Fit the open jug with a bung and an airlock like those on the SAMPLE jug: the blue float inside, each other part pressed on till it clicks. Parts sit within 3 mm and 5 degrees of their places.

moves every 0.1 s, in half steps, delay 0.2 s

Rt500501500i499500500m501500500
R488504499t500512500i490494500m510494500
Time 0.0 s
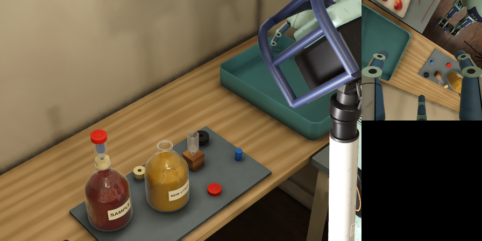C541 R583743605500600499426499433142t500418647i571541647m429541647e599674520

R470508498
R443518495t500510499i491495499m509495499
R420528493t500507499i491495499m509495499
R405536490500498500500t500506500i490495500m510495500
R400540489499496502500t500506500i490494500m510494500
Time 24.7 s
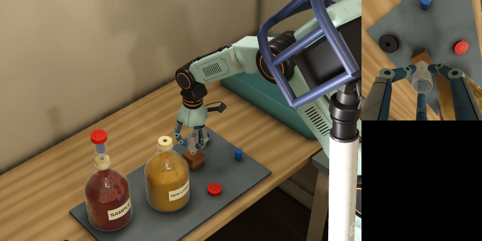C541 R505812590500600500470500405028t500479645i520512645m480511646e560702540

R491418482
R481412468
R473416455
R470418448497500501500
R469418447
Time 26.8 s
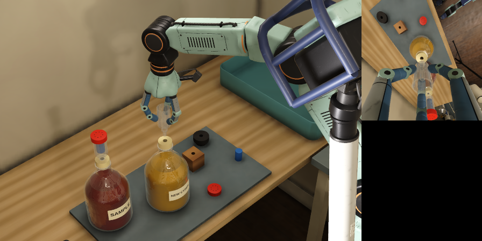C541 R486760556499600499469498405028t500479645i520512645m480511646e564686519

R500532500
R500526500
R500518500
R500514500
R500514500
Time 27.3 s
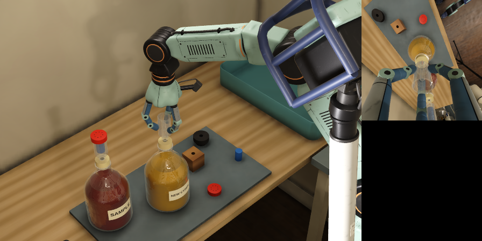C541 R486768556499600498470498405028t500479645i520512645m480511646e563687519

R500516500t500526485i466481475m536482474
R500520500
R500520500t500527485i465480474m537481473
Rt500529483i464478472m537479472
Rt500530481i463478470m538478469
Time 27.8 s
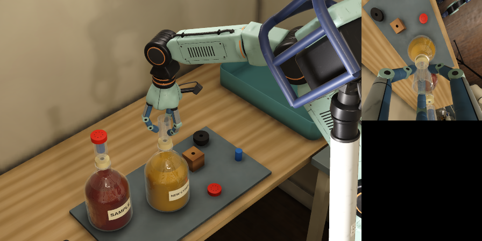C541 R486769556498600498470498405028t500480645i519512645m480511645e563687519

hold
R500516500
R500504500i462477469m539478468
R500494500t500531480i462477468m540478467
R500494500
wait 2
R502498501t500526485i466480475m535480474
R502500501t500518491i475486485m525486485
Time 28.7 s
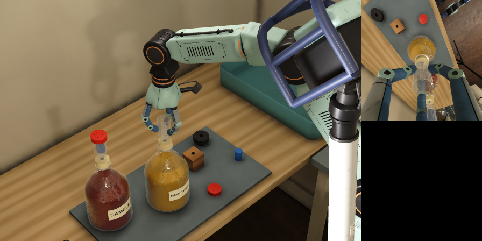C541 R486769556499600498470498405028t500479645i519512645m480511645e563687519

Rt500506497i491495496m509495496
Rt500499500i501500500m499500500
R500502500t500497500i502501500m498501500
Rt500496500i504502500m497502500
hold
Ri502501500
Rt500498500i502500500m498501500
Rt500496501i502501500m498501500
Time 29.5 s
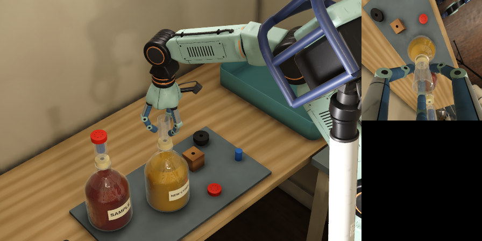C541 R486769556499600498469498405039t500474645i524515646m476514646e563687519

Ri502501501
Rt500497502i502501501
Rt500498501m499501501
hold
R500496500
R500478500
R502460501
R503448507
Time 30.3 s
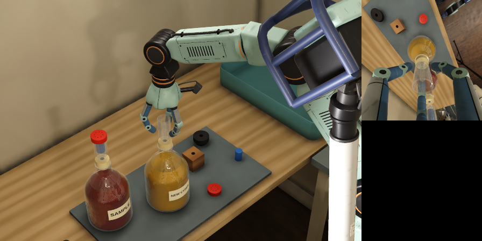C541 R486767556499600498469498405046t500469647i527516647m473516647e564686519

R507448517
R524472543
R542502566501500498500t500501500i499499500m502499500
R556530573t500505499i494497498m506496498
R564550566t500501500i499499500m502499500
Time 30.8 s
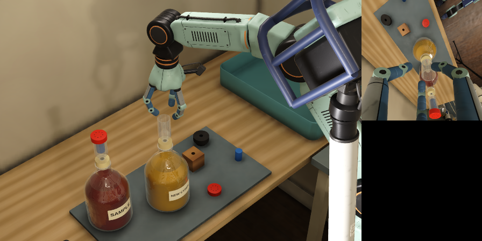C541 R491758565499600498470498405045t500469647i526515647m473515647e566686521

R565564557m499500500
R565572550503500499500
R565576543
R566578538504500498500
R564580537
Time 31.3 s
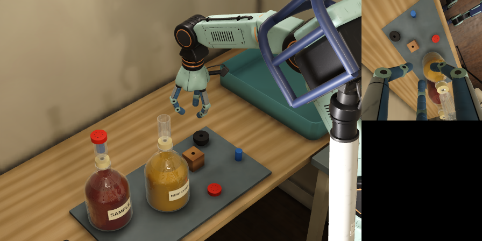C541 R509776581499600499470498405042t500471647i525514646m474514647e572685527

R564582534
R563582532
R564584527
R563586524
R561586525
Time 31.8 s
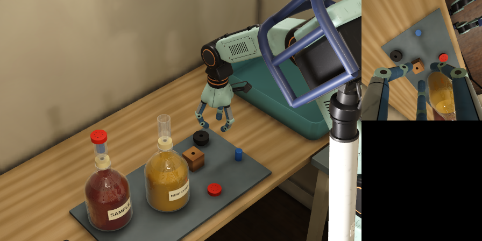C541 R527799590499600500470499405043t500471647i525514646m474514647e574688534

R557580523
R551570518
R538552512
R524534507
R511516502
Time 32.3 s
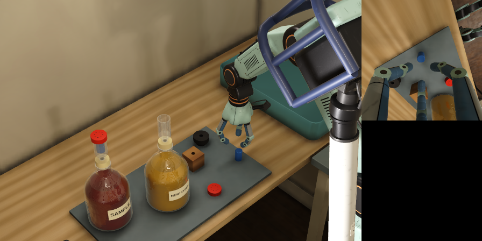C541 R541818595499600500470499405043t500471647i525514646m474514647e574694543

R503506499
hold
hold
R500510500t500501500i499500500m502500500
R497522501i499500500m501500500
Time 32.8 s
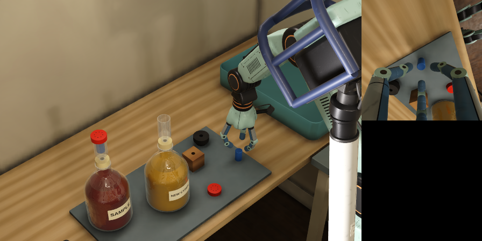C541 R542821595500600500469500405043t500471647i525514646m474514647e574695544

R497530501t500504499i495497499m505497499
R500532500t500505500i496498500m504498500
R500526500t500502499i497498499m503498499
R500518500t500504499i496497498m505497498
Rt500501500i499499500m501499500
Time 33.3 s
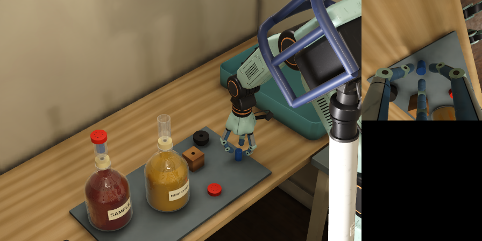C541 R542828595500600500470500405034t500475646i521512646m478513646e572699547

Rt500504499i496498499m504498499
Rt500502501i499500501m501499501
R500500500t500503501i498499501m502499501
Rt500502501i498499501m502499501
Rt500504501m503498501
Rt500505500i497498500m504498500
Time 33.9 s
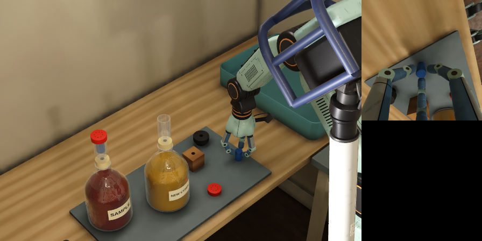C541 R542829595500600500470500405026t500479646i518511646m482510646e572699548

Rt500505500i497498500m504498500
Rt500500499i496498501m500500499
Rt500503499i497498499m504497498
Rt500505498i495497497m507496497
Rt500506498m507496497
